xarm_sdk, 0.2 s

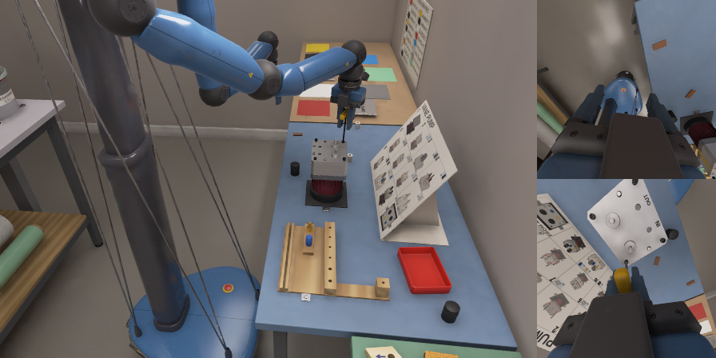R 521 205 1064, -1 -1 -100, -92 39 1, 19. L 239 516 1003, 0 0 -100, 88 -47 0, 77. Base. Camera 430 -914 1650, -12 80 -59, 99 12 -3
right.set_servo_cartesian([520.6, 204.8, 1063.9, 179.6, -0.6, -112.9])
right.set_gripper_position(175)
left.set_servo_cartesian([238.9, 515.7, 1003.1, 180.0, 0.2, 62.0])
left.set_gripper_position(699)
base.move(0.0, 0.0, 0.0)

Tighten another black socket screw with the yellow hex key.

right.set_servo_cartesian([520.3, 205.0, 1067.5, 179.6, -0.6, -121.2])
right.set_gripper_position(3)
left.set_servo_cartesian([239.1, 515.6, 1003.1, 180.0, 0.2, 62.0])
base.move(0.0, -0.1, 0.0)
